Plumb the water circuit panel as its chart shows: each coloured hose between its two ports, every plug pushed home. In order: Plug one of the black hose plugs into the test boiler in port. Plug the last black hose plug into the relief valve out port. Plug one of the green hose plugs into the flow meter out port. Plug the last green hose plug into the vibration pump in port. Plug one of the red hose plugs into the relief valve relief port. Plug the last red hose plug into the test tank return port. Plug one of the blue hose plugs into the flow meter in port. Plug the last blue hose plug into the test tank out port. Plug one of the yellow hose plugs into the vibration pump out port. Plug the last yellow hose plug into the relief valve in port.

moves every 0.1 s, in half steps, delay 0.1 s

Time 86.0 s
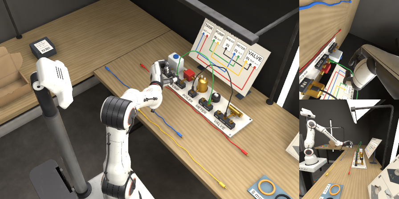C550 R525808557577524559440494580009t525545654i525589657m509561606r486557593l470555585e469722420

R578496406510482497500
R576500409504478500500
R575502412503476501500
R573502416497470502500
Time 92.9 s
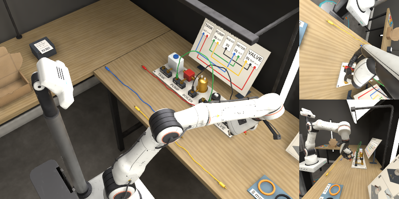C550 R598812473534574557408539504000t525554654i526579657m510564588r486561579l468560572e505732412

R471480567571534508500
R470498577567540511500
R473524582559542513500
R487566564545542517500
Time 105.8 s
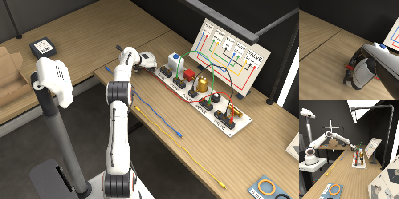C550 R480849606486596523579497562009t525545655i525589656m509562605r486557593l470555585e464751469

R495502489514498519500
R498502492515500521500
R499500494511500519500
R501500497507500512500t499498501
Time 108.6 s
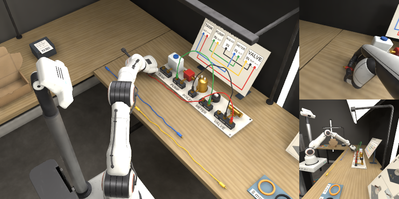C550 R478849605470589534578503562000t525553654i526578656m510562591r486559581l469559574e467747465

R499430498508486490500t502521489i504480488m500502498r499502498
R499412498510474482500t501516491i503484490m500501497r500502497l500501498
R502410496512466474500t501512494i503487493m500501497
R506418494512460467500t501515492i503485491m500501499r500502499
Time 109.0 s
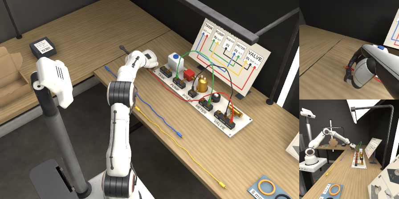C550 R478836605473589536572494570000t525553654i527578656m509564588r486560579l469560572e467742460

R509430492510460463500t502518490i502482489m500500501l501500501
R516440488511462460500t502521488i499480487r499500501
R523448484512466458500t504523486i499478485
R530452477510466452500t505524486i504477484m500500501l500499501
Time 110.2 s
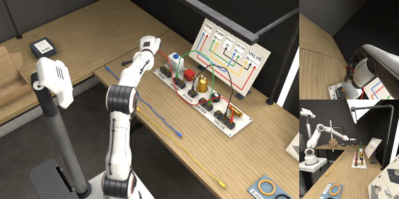C550 R494809598524584549495451587000t523553654i526578657m509564589r485561579l468559572e469730442

R542488472500488446500t503511495i502489494
R545494470498490443500l501500500
R546500472495494442500t504514493i503486492m500499501r500499501
R548512475491496442500t504517491i504484490l501499501
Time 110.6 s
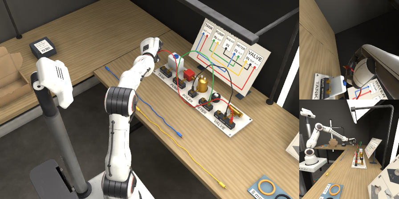C550 R503807593548570552471456585000t524552654i526578657m509565587r486562577l468560570e469729439

R545532482486498443500t504519490i504481488m500499502l501500501
R540554489482498443500t505522488i505479486l501500501
R529574498480498451500t505524486i505477484
R519580505480498463500
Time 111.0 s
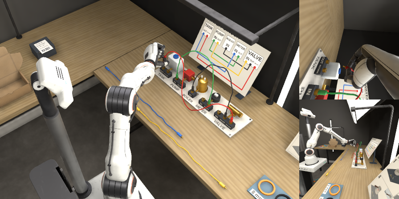C550 R516815590575545548453484587000t524553654i526578657m510564589r486561579l469560572e470732445

R513564506486500481500
R507538503t505524486
R502514499
R501504497t504522488i504479486
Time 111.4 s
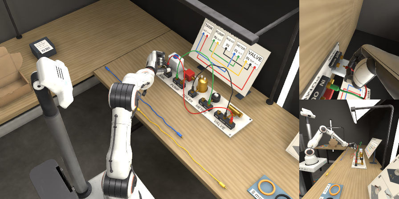C550 R519827591580539545452498588000t524553654i527578657m510564589r486561579l469560572e471736451

Rt504518491i503482489m500501498r500501498l500501499
Rt503514493i502486491m500501497l500501498
Rt503510495i502489494m500501498l500500499
Rt504512494i503488493m500500501r499500500l501499501
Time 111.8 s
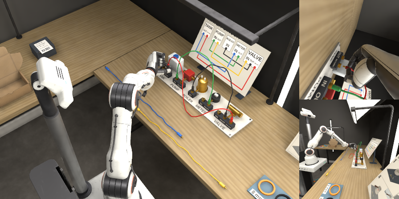C550 R519827591580539545452497588000t524553654i526578657m510565587r486562578l468560570e471736451

Rt503511495i502489494r499499501
Ri501489493
Rr500500501l501500501
hold
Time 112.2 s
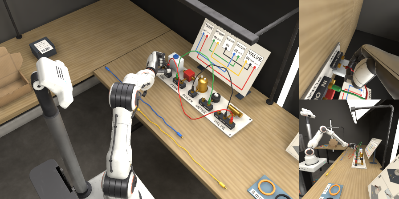C550 R519827591580539545452497588000t524552654i526578657m509565588r485561578l468559571e471736451

hold
hold
hold
hold
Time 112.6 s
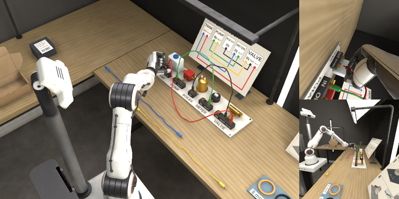C550 R519827591580539545452497588000t524552654i526578657m509565588r485562579l468560572e471736451

R498500497501500490500
R497504495503500482500
R497506495505500481500t503512494i502488493m500499501
R498504497504500484500
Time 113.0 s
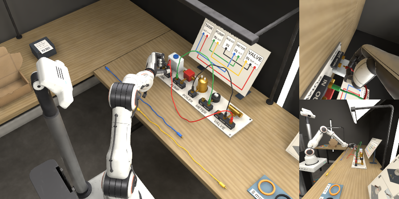C550 R519827591583532546452500588000t524552654i526578657m509565588r485562579l468560572e470737453

R498504497502500487500t503515493i503485491
Ri503486491
Rt503511495i502489494r500500499
hold
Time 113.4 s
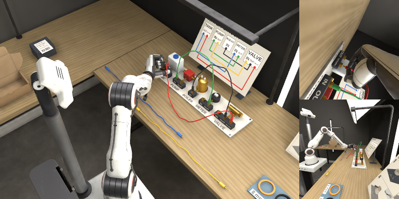C550 R518828591585525546452502587000t524552654i526578657m510564589r485562579l468560572e470738455

hold
R501498497502500503500
R503500498503500505500
R503502498
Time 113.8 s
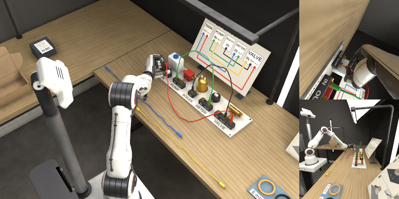C550 R519828591585526546452501588000t524552654i526578657m510564589r486562579l468560572e470738455

R501504497
R499506498
R499508498
R498510497t503512494i503488492
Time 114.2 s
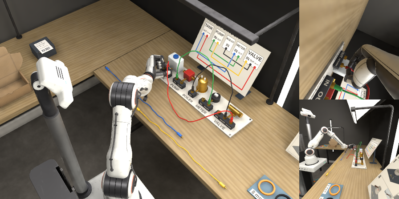C550 R519829591584526547452500588000t524552654i526578657m510564589r486562579l468560572e470739455

R500512496
R500512496t504515493i503485491
Rt504517492i503483489
Rt504519490i503480487
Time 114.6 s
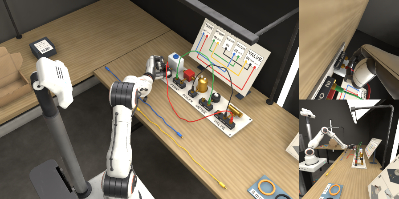C550 R519831591585526547452500588000t524553654i527578657m510564589r486562579l468560572e471739456

Rt505522488i505478486
Rt506524487i506476484
R501504497500500500500t504519490i504482488r500499500
R501502497t501506497i501493496r500499500
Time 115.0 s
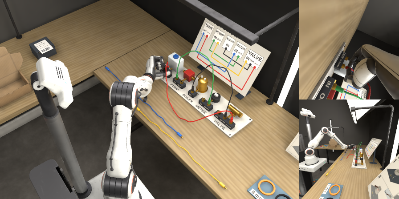C550 R519831591585526547452500588000t524553654i526578657m510564589r486562579l468560572e471739456

R501500497t500499500i500501500r500501500l500500501
R501498497t500498500r500501500l500501500
Rt501498500i500502500l500500499
R501496497t501498500i500502500l501500500
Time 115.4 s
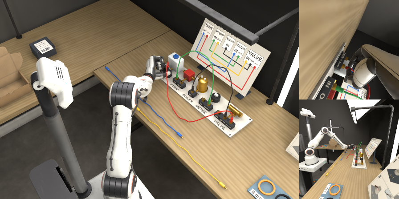C550 R519831591584526547452500587000t523551654i526579657m510564589r486562579l468560572e471739456

R501492497t500498500i499503500
R502482499t500498500
R502474499t500504501i500496500m499498517r500495515l502496513
R501472497t501506501
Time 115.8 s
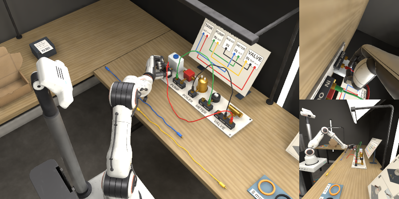C550 R519829591585526547452500588003t524548654i525582657m509563590r486561580l469559572e470738455

R501474497t501506500i501494500
R501482497t501501498i501498498m500501502r500500502l500500502
Rt500505497i501494497m500501497r500501497l500500497
Rt500508496i501492495m500500495r500500496l501500496
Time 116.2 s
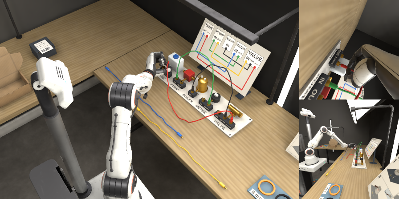C550 R519825591584526547452500588000t525554655i526577657m509561605r486557594l470556585e470737453

Rt500508497i501492496m500500495r500500496l501501496
Rt500506497i501494497m500500495r500500496l501501496
Rt500504498i501496498m500500496r500500496
Rm500500496r500501496l500501497
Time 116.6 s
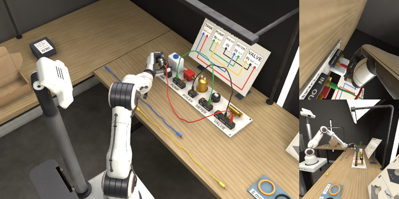C550 R519825591585526547452500588000t525556654i527575656m509562598r486557588l470557579e470737453

Rm500500496r500501496l500501497
Rt500505498i501495498m500500496r500501496l500501497
R499500498m500500496r500501496l500501497
R497502499t500506498m500501497l500501497
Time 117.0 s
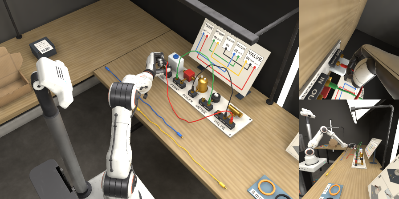C550 R519825591585526547452500587000t525555654i527575656m509562593r486558583l470558575e470737453

R499508498i501494497m500501497r499502498l500501498
R500514496t500508497i501493496m500502498r499502498
R500518496t501509496i501491495
R500522496t501510495r500502499
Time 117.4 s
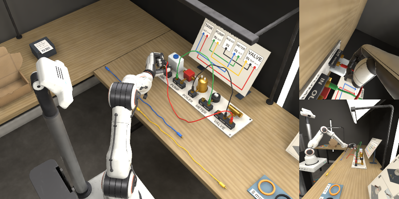C550 R519825591585525547452500587000t524556654i527575656m509563589r486560580l469559573e470737454

R500524496t502511495i502489494
R499524494
hold
hold
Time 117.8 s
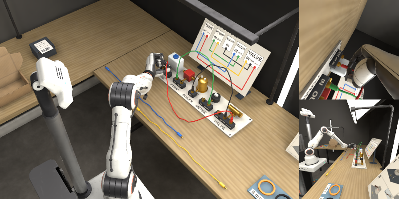C550 R519826591585525547451499587000t523556654i526575657m509564589r486561580l469559572e470738454

R502516492
R504508491
R505508490
R505510490
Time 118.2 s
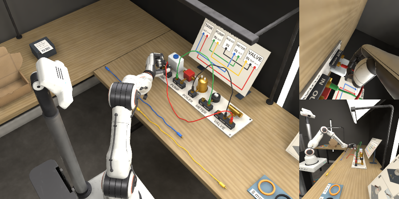C550 R519826591585525547451500587000t523556655i526575657m509564589r486561580l469559572e470738454

R504514491
R501518495
R501522495
R501524495
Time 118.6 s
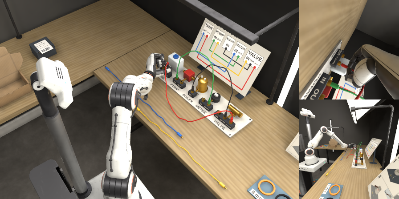C550 R520826590585525547451499587000t523557654i526575657m509564589r486561580l469559572e471738454

hold
hold
hold
hold
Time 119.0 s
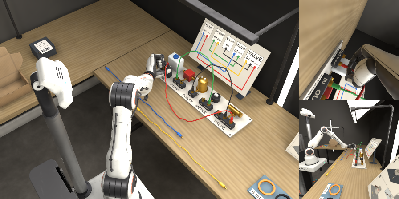C550 R520827591585525547451499587000t523557654i526575657m509564589r486561580l469559572e471738454

R500506496
R501500497501500502500t502505496i501494496m500500503r500499502l501499502
R502498499t501496499i499505498m500498509r500496505l501499505
R501498497t501489500i499512500m500496512r500498508l502496508
Rt501489501i498513501m500499511r500498506l501497509
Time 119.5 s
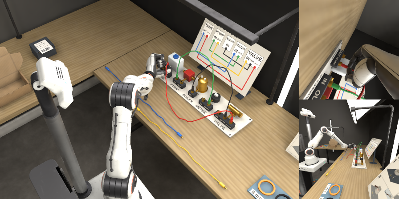C550 R520827591584526547452499587000t524555653i526576656m509563593r486559582l469558575e471738454

Rt500492501m499500507l500499506
Rt500497500i500502500r500500503l500500504
Rm500500502r500500503
R498496497t500501500i500499500r500500503
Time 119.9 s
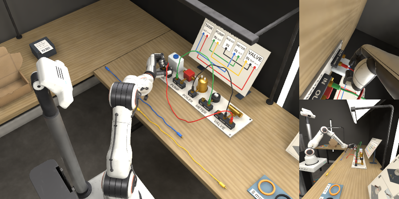C550 R520827591584526547451499587009t524544654i525589657m509561604r486558589l470555584e471738454

R488494491500498500500r500500503
R473488483500496500500
R453468473501494502500r500500502
R441448461504490500500
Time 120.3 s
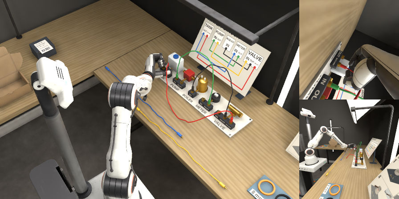C550 R515825588583526549450499586008t524545654i525588657m509561605r486558593l470555585e469734449

R452426445514482496500
R472420428523474495500
R499442409522470498500
R515470397518468503500
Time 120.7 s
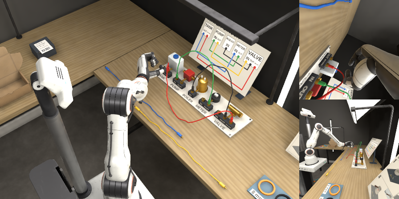C550 R506809576575517564436490576008t524545654i525588657m509561605r486558594l470555585e468726432

R525488398514464508500
R527496406507464512500
R527502413501464513500
R525502417495460515500
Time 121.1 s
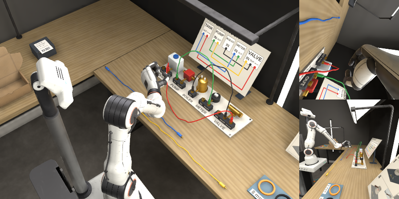C550 R510806556553515584419479555008t524545654i525588657m509561605r486558594l470555585e473723420

R525502422489460516500
R527502425481458511500
R526504428475456508500
R525506429464452503500
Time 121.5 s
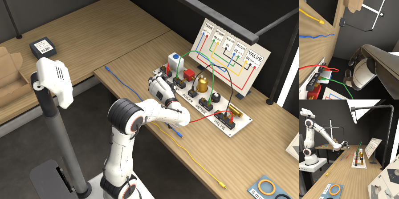C550 R513807541525525593409474532008t524545654i525588657m509561605r486558594l470555585e477723417

R525506429455450495500
R525506433449452486500
R521508438444454480500
R517508440441458475500
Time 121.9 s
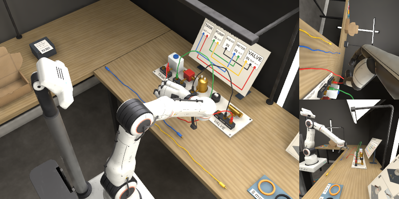C550 R516810524490557582401485498008t524545654i525588657m509561605r486558594l470555585e485725419

R517510443440464471500
R518512445438468467500
R514514447437472466500
R513518448436474464500
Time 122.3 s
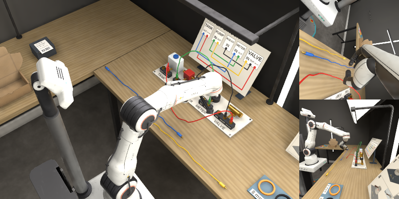C550 R519814511488585551403500477008t524545654i525588657m509561605r486558594l470555585e486726423

R514524449436476464500
R512534455436478464500
R508546463435478467500
R503560477438476467500
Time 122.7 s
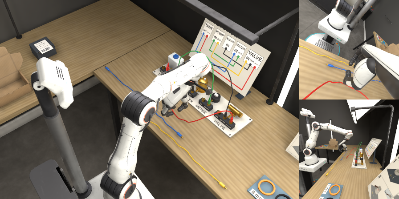C550 R523821498508600506411510456008t524545654i525588657m509561605r486558594l470555585e486729433

R500570493444474469500
R499564498457480479500
R499552498477490493500
R501530497492498498500
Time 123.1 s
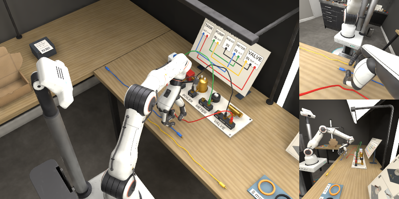C550 R525836493531590469422505437008t524545654i525588657m509561605r486558594l470555585e487740452

R499510498
hold
R499498498501498502500
hold
